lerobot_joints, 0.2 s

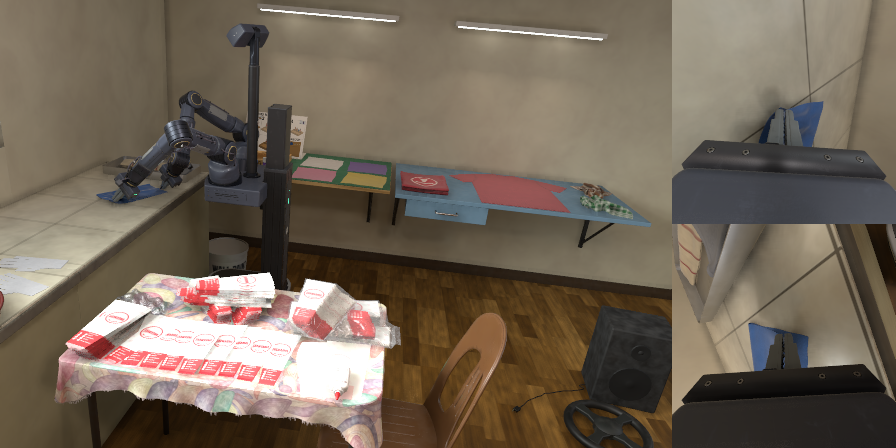R joints -48 75 17 92 -77 75 50, 380 118 29, 56 -38 -74, -69 28 -67, 2. L joints 74 49 51 116 -133 17 -34, 496 360 29, 67 -12 -73, 69 -28 67, 2. Torso joints 517. Base. Camera -667 2417 823, 7 -93 -36, -99 -11 8
{"right_j1.pos": -48.1, "right_j2.pos": 74.8, "right_j3.pos": 17.3, "right_j4.pos": 92.2, "right_j5.pos": -77.3, "right_j6.pos": 74.9, "right_j7.pos": 50.2, "right_grip.pos": 2, "left_j1.pos": 73.8, "left_j2.pos": 49.2, "left_j3.pos": 51.2, "left_j4.pos": 115.8, "left_j5.pos": -133.3, "left_j6.pos": 17.2, "left_j7.pos": -34.1, "left_grip.pos": 2, "t1.pos": 516.6, "forward.pos": 0.0, "left.pos": 0.0, "turn_left.pos": 0.0}

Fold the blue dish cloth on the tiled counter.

{"right_j1.pos": -48.1, "right_j2.pos": 74.7, "right_j3.pos": 17.3, "right_j4.pos": 92.1, "right_j5.pos": -77.2, "right_j6.pos": 75.0, "right_j7.pos": 50.1, "right_grip.pos": 18, "left_j1.pos": 74.0, "left_j2.pos": 48.7, "left_j3.pos": 51.3, "left_j4.pos": 116.1, "left_j5.pos": -133.1, "left_j6.pos": 17.0, "left_j7.pos": -34.1, "left_grip.pos": 18, "t1.pos": 516.6, "forward.pos": 0.0, "left.pos": 0.0, "turn_left.pos": 0.0}
